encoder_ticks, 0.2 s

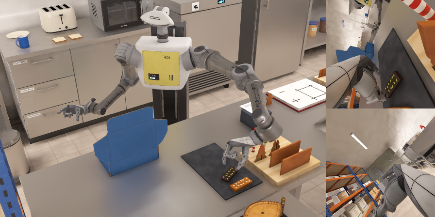R joints -45 12 18 111 30 30 73, 258 -575 764, 99 14 3, 12 -93 34, 74, tips 9 -10 133, 17 112 134, 7 48 80, -11 44 71. L joints 82 60 -93 36 161 -84 -142, 745 443 901, 50 -27 -82, 44 90 -3, 29, tips 13 -19 134, 17 -83 136, 6 -47 80, -11 -43 71. Torso joints 618. Base. Camera 1983 460 1897, -84 -21 -50, -22 98 -4
1531,2186,2255,3313,2384,2387,2873,74,9,-10,133,17,112,134,7,48,80,-11,44,71,2986,2728,992,2462,3882,1089,429,29,13,-19,134,17,-83,136,6,-47,80,-11,-43,71,618,0,0,2048

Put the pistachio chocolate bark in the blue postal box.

1534,2189,2249,3299,2384,2399,2872,74,9,-10,133,17,112,134,7,47,80,-10,43,72,2921,2699,1101,2432,3800,1090,426,29,14,-19,134,17,-83,136,6,-47,80,-11,-43,71,625,0,0,2048
